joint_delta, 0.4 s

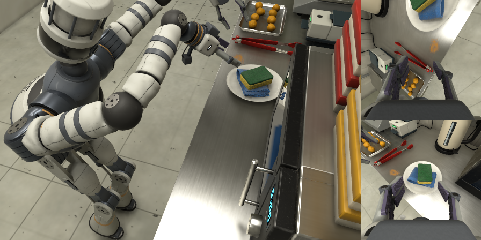R joints 137 -7 105 74 -106 -71 47, 474 213 161, 59 50 -63, 65 -76 1, 80. L joints 152 67 92 93 -95 -105 -48, 453 424 161, 50 18 -85, -80 -29 -53, 60. Torso joints 379. Camera 571 -555 711, -21 63 -75, 95 31 0

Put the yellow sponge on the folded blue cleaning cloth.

done
